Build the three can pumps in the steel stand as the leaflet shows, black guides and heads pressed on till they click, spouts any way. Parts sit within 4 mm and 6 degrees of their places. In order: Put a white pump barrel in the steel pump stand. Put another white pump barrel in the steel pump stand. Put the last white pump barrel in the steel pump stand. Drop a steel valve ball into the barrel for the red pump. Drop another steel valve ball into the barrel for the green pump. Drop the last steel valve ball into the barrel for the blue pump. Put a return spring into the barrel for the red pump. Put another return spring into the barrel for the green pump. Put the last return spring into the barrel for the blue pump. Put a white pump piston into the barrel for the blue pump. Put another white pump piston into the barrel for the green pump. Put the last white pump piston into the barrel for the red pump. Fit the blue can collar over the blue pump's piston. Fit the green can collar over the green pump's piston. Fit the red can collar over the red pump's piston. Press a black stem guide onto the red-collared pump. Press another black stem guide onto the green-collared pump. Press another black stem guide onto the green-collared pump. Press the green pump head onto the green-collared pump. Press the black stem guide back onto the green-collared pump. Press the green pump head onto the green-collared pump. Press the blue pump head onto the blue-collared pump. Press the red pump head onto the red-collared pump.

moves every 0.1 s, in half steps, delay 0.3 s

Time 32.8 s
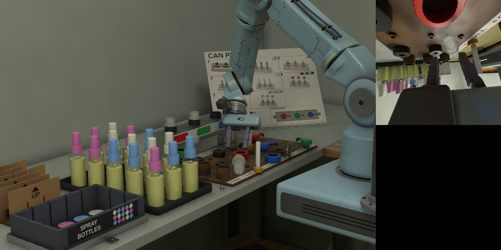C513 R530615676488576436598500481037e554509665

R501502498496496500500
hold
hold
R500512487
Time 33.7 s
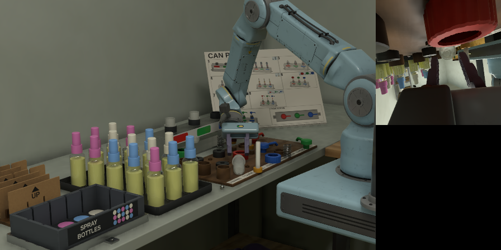C513 R531619673495565425600500493037e553517671

R500500500
R501500498500500500489
hold
hold
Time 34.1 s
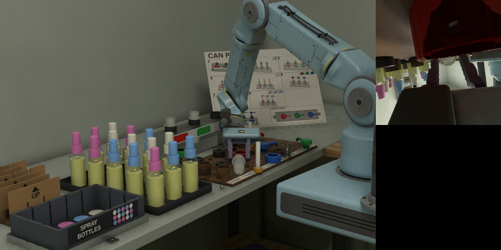C513 R531621671495565425600500493037e552518671

hold
hold
R502500501500500500495
hold
hold
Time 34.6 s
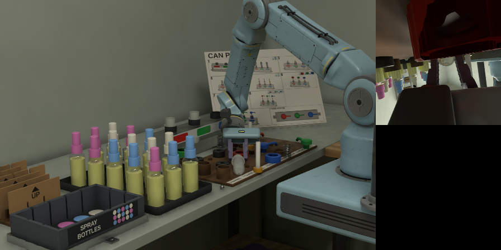C513 R531621670495565425600500493029e552517671

hold
R497476519513500502500
R495450542524500505500
R492434563534498508500
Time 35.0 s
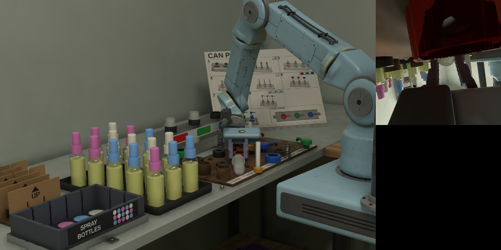C513 R531621671495565425600500493029e552517671

R489434577543496508500
R485432586551496509500
R483434590556496509500
R482438596558494509500
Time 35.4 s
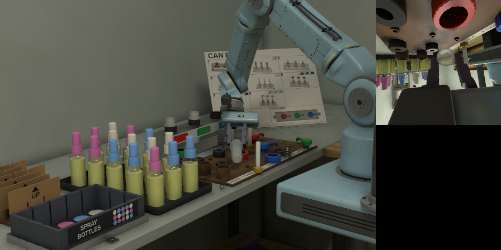C513 R530608683493582443600506496029e556505664

R481440598563494508500
R480440599564494505500
R480440599565494503500
R481444602564494502500
